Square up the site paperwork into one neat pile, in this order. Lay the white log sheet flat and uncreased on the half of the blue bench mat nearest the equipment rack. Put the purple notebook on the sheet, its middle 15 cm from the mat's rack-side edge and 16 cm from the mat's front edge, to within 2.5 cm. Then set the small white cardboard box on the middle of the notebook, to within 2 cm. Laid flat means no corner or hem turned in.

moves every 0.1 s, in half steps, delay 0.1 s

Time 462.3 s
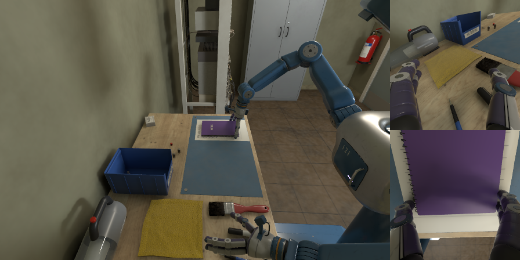C536 R551665488482598502506499600126t500415640i512583641m488584641e636564488 L516647331420529552559532574126t500575645i512426647m488426647e612566274

hold
Rt500511505i500490504m500491504
Rt500501500i500500501m500500501
Rt500498498i500502498m500502498
Rt500496497i500504497m500504497
Rt500493494i500508493m500507494
Rm500506495
Rt500497498i500504497m500503497
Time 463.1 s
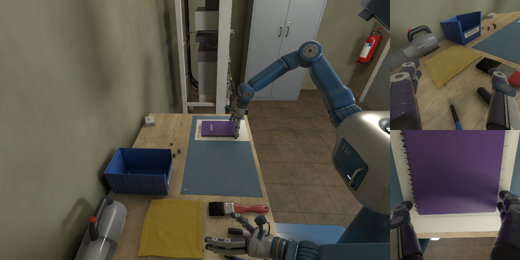C536 R551665488482598502506499600126t500411636i512587638m488588638e636564488 L516647331420529552559532574126t500575645i512426647m488426647e612566274

hold
hold
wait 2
R510492502 L505494497494506501500t500495500i500506500m500506500
R508484501 L504492503488514502500t500488500i500512500m500512500
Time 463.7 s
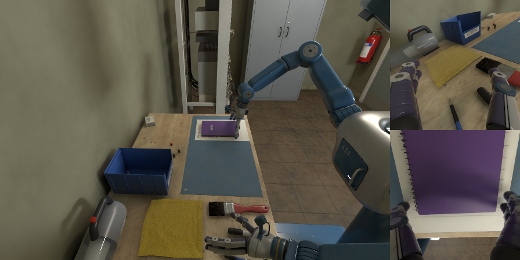C536 R551665488482598502506499600126t500408634i512591635m488591635e636564488 L516647331420529552559532574126t500575645i512426647m488426647e612566274

R505470497498500500500 L504486511479524505500t500488500i500512500m500512500
R504458490494500499500t500505504i500493505m500495504 L503482517472532508500t500490500i500511500m500511500
R498452473488502500500t500512508i500487509m500489508 L503478521466538509500t500493500i500511500m500511500
R495450457482502499500t500512508 L503478523464540509500t500494500i500511500m500511500
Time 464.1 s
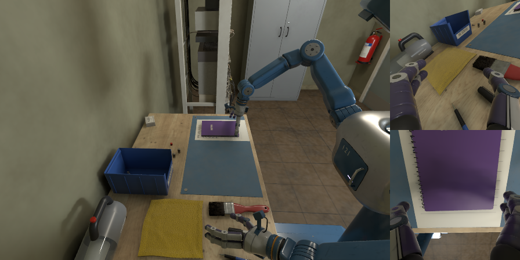C536 R550658486482598499506502600126t500410636i512589637m488589637e637560485 L516644334430535562571546554104t500561646i512441647m488441647e613563277

R493450442478500499500t500512507i500488507m500489507 L501480522464540509500t500495500i500511500m500511500
R490450436474500500500t500510505i500487505m500488506 L501480522464542511500t500494500i500504500m500504500
R488450433472500500500t500508503i500488503m500489504 L503480523462542508500t500493500i500504500m500504500
R488450433470502497500t500507501i500490501m500489502 L505480523462542508500t500492500i500503500m500503500
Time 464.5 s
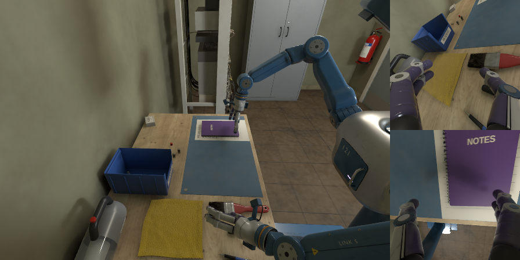C536 R547649474483597485506516599126t500423644i512576645m488577644e636556479 L516641339445547569578559522088t500556646i512451647m488451647e612558284

R490452434470502497500t500505500i500488500m500487500 L508488524464542509500t500499500i500504500m500504500
R489454429470500499500t500504500i500489500m500488500 L511498522464542509500t500486500i500515499m500515499
R487456427470500499500t500509500i500488500m500488500 L513508518464542509500t500498500i500501500m500501500
R487458427468500499500t500510500i500488500m500488500 L516514517464542509500t500491499i500506499m500506499
